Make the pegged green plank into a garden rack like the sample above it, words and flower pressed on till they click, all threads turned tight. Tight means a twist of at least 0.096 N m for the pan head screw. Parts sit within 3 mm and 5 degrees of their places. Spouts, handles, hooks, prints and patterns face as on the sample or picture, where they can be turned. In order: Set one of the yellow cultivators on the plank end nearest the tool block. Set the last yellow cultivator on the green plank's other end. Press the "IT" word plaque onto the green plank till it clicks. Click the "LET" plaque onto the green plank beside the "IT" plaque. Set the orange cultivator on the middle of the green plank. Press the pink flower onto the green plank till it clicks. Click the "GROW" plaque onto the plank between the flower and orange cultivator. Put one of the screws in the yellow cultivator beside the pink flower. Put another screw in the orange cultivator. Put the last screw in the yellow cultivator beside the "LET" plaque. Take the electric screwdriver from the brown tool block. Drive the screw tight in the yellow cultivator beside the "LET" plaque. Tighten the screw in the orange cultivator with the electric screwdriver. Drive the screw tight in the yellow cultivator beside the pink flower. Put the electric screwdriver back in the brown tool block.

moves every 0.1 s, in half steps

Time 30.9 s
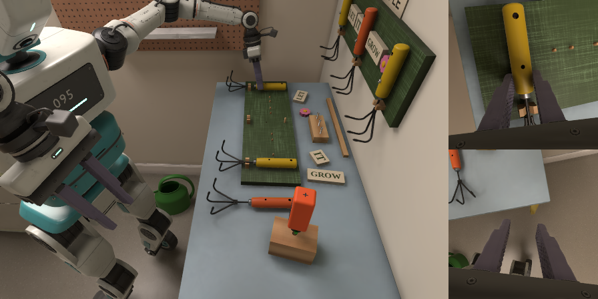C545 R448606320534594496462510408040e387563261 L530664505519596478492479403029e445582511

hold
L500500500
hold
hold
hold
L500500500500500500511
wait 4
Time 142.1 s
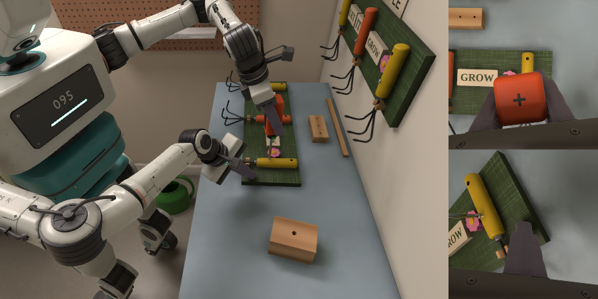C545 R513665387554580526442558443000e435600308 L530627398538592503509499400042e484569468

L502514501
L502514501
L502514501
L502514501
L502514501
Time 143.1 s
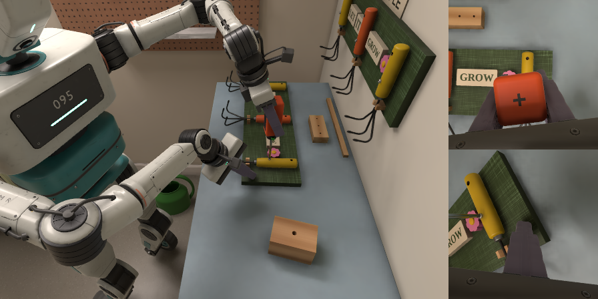C545 R513665387554580526442558443000e435600308 L530628398538592503509499400042e484569468

hold
L502516501
hold
hold
hold
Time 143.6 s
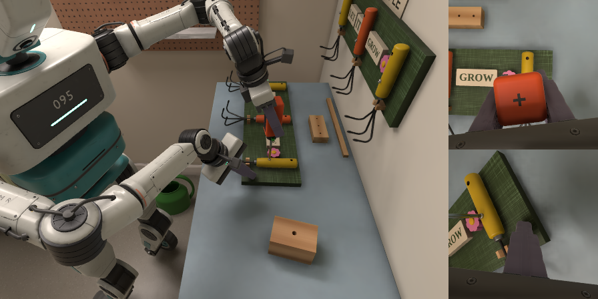C545 R513665387554580526442558443000e435600308 L530628398538592503509499400042e484570468

L504516501
hold
hold
L502516499
hold
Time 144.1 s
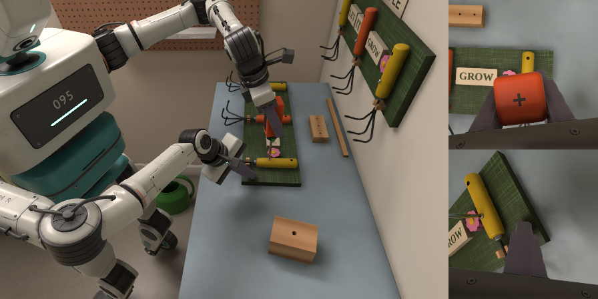C545 R513665387554580526442558443000e435600308 L530629398538593503511499401042e484570468

hold
hold
hold
hold
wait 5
R499492498 L502516501500498500500
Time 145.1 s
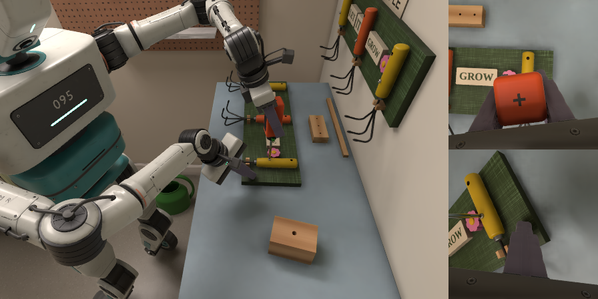C545 R513665387553580526441557443000e435600308 L530629398538593504511499401042e484570468

R496476493497500503530 L502514501500494500500
R483458479495500505500 L502498501500494500500
R464454463492502506500 L502478499
R452454449490502508500 L502446484501502498500
R441456442489502509500 L502428463501508498500
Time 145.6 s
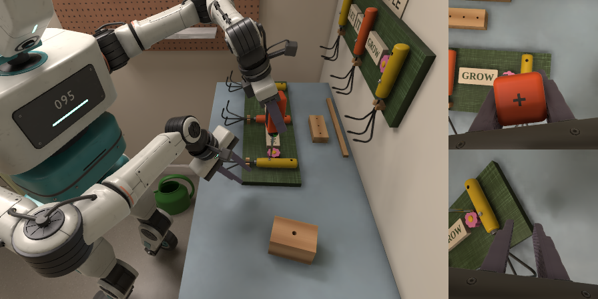C545 R504653378550585520438550440030e433592301 L531621396538592505513500401042e484568466

R436466437489502509500 L506444433500512500500
R435480435489502511500 L509470407500518500500e513478423
R437494435489502511500 L511484393500520500500e511486414
R444504441491502510500 L511488393500520500500e506488410
R456512457494502507500 L511496393498520499500
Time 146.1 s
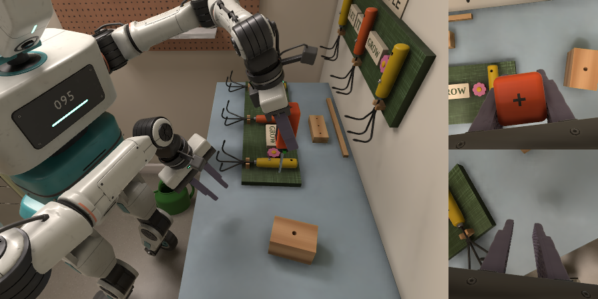C545 R488650361543590511433539437030e426585287 L534615369537593499495500400042e487562444

R471514471495502505500 L511500393499520498500
R485510486 L511506393499520498500
L512510395499520498500
L511514399499520498500
L509516407499518498500
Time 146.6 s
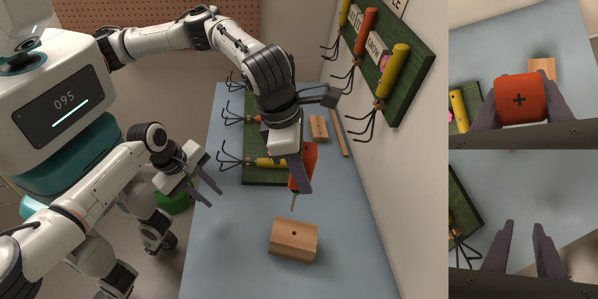C545 R485652358541591509432537437030e424585285 L537618341536593491477500403042e485566418

L507518427499514498500
L507514452499510498500
L504506478499506498500
L502500494
hold
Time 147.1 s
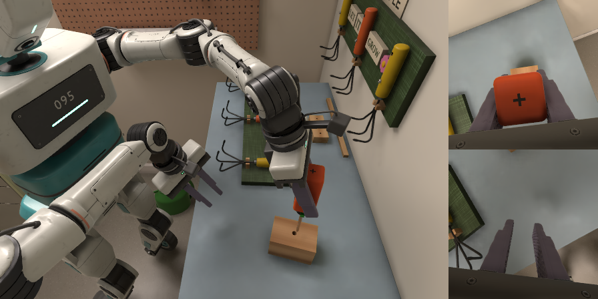C545 R485652358541591509432537437030e424585285 L538620332537592489471500404042e481569407

hold
L497502503e502494507
L494508507e505496512
L496524505e508508510
L498542501499500502500e508518508
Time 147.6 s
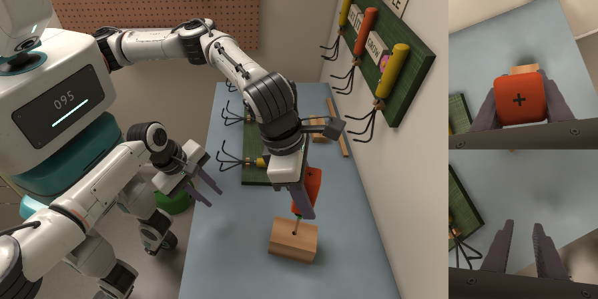C545 R485652358541591509432537437030e424585285 L538625332537592488470500404042e482569408

L500554500
L500556500
L499554502
L500548500
L500528500
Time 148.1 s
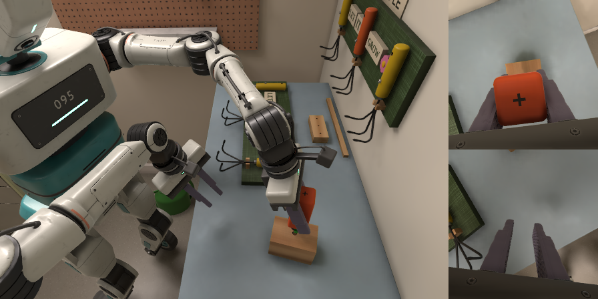C545 R485652358541591509432537437030e424585285 L538640332536593488471500404042e484577410

hold
hold
L500500500500500500524
hold
hold
hold
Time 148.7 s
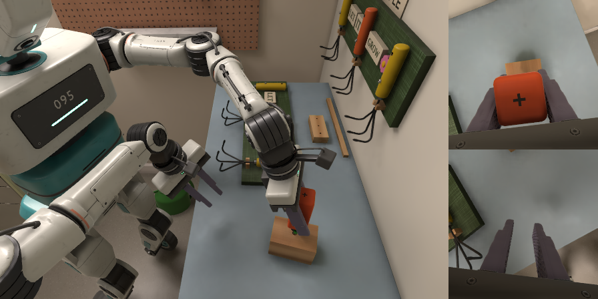C545 R485652358541591509432537437030e424585285 L538640332536592488471500404056e484577410

hold
hold
L500490500
L500474500
L498450499
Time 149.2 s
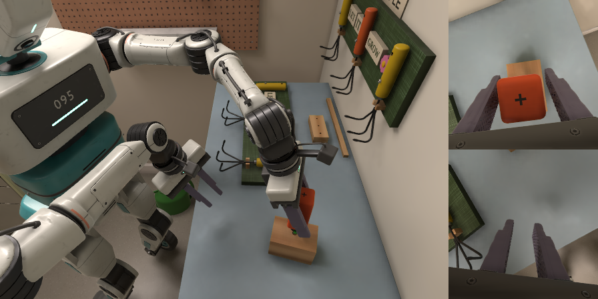C545 R485652358541591509432537437030e424585285 L538636332536592488471500404066e484576410

L498426499e489458495
L500408500
L500400500
L495400505498500499500
L484404514496502501500
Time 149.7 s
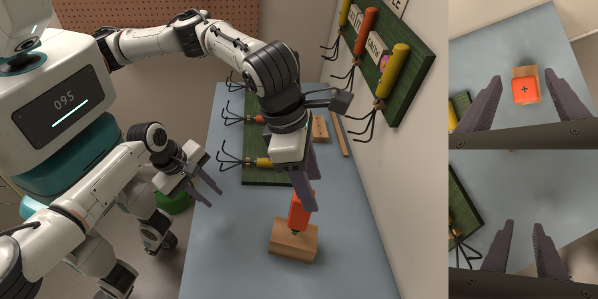C545 R485652358541591509432537437030e424585285 L537609333536592487470498405066e480564408

L467424528493502502500
L449454544491502502500e522470587
L448478546491502502500e521480589
L470494527495500503500
hold
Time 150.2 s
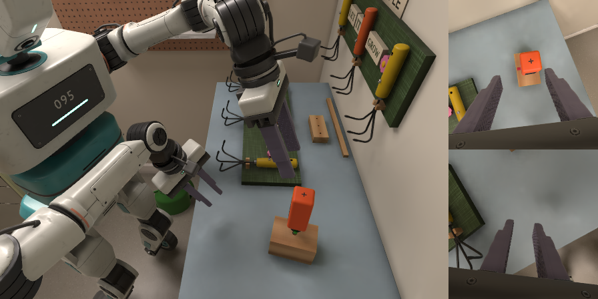C545 R485652358541591509432537437030e424585285 L526600342535592481469492405066e484557425

L499504498
hold
hold
R500500500
hold
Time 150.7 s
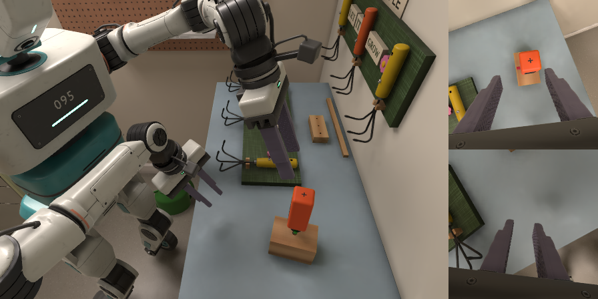C545 R485652358541591509432537437030e424585285 L526600342535592481469492405066e484557424

hold
hold
hold
hold
hold
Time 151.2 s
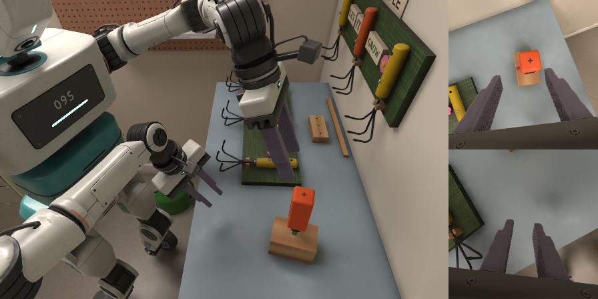C545 R485652358541591509432537437030e424585285 L526600342535592481469492405066e484557424

done
